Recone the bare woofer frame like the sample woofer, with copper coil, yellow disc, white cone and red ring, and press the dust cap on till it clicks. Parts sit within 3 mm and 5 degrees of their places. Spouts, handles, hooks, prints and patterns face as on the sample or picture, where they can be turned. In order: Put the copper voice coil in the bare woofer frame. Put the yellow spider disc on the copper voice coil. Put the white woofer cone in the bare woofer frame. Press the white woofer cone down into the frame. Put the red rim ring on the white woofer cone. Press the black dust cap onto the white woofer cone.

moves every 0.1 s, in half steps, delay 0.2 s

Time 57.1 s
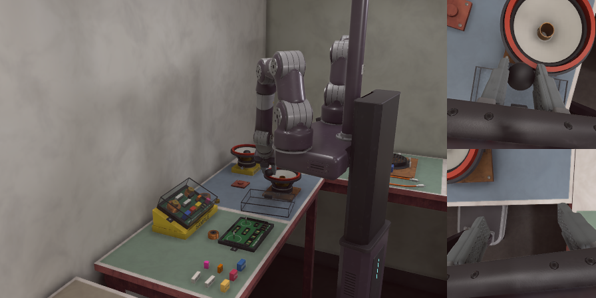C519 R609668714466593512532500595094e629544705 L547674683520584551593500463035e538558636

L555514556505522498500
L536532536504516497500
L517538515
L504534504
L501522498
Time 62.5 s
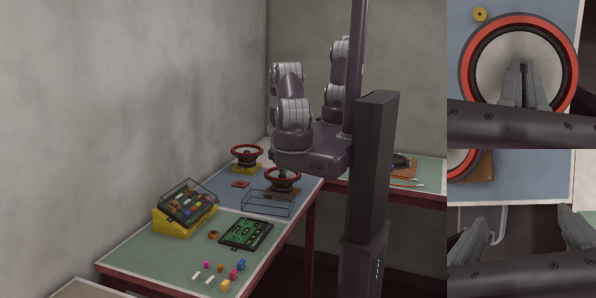C519 R609667713466593512532500595094e629544705 L563682700521592532583500445008e550565655

L502536501
L501528498
L501516498
L499504497
L499492497
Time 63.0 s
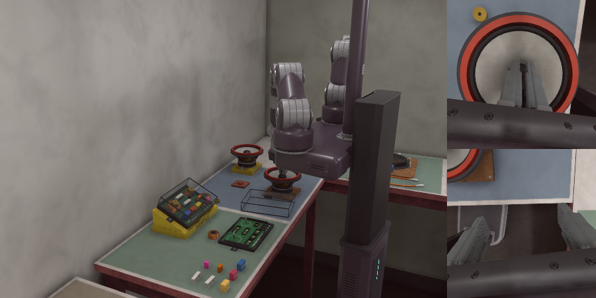C519 R609667713466593512532500595094e629545706 L563683700520592532583501445008e550565655

L499478497
L499466497
R500498496500500500500 L498468495500498500540
L500474496500500500540
L501484498500500500536
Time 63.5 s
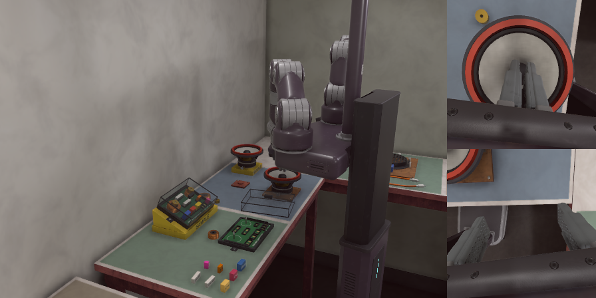C519 R609667714466593512532500595094e629544705 L562678700521593532583500445008e550561654

L501492498
hold
R499498497
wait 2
L499500497
hold
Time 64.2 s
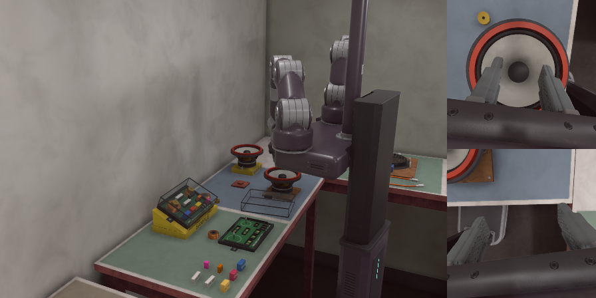C519 R609668714466593511532500595094e629544706 L563675699521593532584500445050e550558653

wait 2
L500480496
L499460493
L494444477500496500500
L487436454500492500520
L481440430500490500500
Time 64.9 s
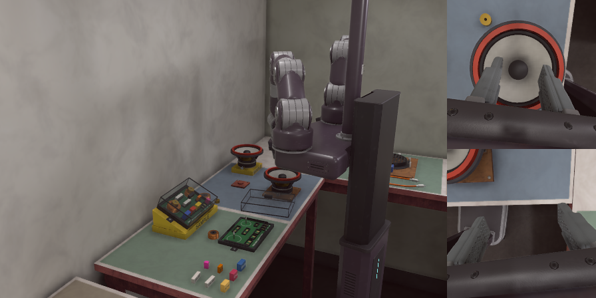C519 R609668714466593511532500595094e629544706 L562670699520593532584500445050e550554652

L475452414500488500500
L474462412498486499500
L477466420498486499500
L484476441498490499500
L489484459499494502500
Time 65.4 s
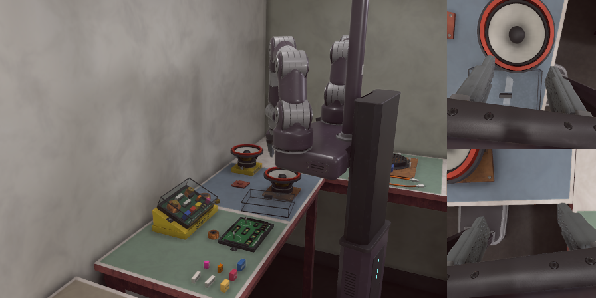C519 R609667713466593511532500595094e629544706 L556656680517592534589500455070e548539636

L495492478499496502500
L498498490
L497500496498500499500
hold
L499500497
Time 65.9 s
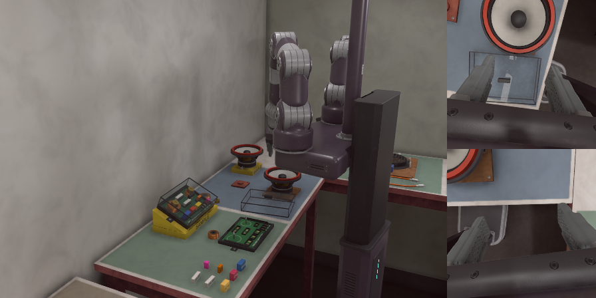C519 R609668714466593511532500595094e629544706 L555653673515592535591501459070e548535627

hold
hold
hold
hold
hold
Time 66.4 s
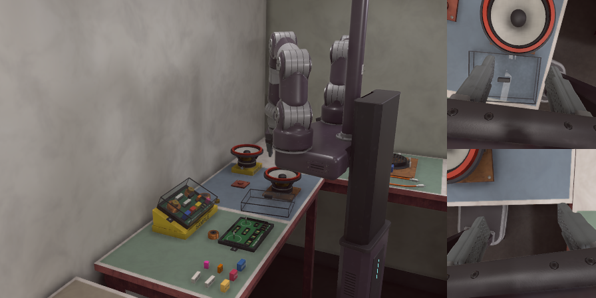C519 R609668714466593511532500595094e629544706 L554653673515593535591500459070e547535627

hold
hold
hold
hold
hold
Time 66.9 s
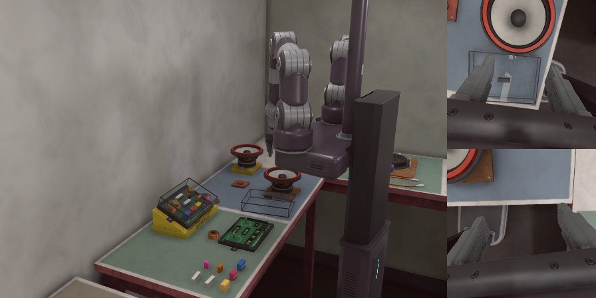C519 R609668714466593511532500595094e629544706 L554653673515593534591500459070e547535627

done
